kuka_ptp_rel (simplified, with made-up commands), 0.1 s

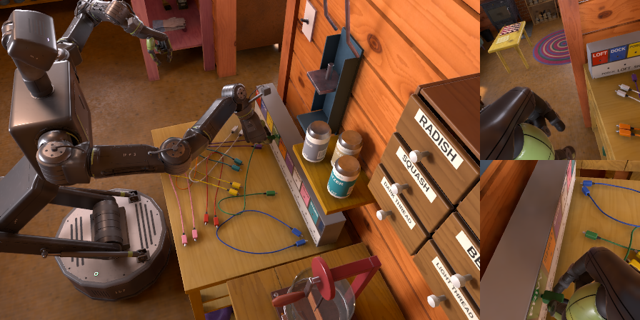R joints 84 12 -76 55 -136 93 -28, 697 -138 107, 57 23 -79, -10 -93 -34, 1, tips 15 36 124, 16 59 125, 7 45 62, -10 43 56, -22 42 51. L joints 91 71 -58 134 81 -87 84, 396 212 246, 8 -36 -93, -97 -23 0, 12, tips 15 -27 125, 15 -65 125, 6 -44 74, -10 -40 66, -21 -39 59. Torso joints 282. Base. Camera 325 -985 1125, 18 59 -78, 96 -28 1

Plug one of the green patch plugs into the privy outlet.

R: PTP_REL {A1 0.14, A2 -0.53, A3 -0.04, A4 -1.10, A5 0.05, A6 -0.23, A7 -0.42}
R: GRIP(0.0)
L: GRIP(12.0)
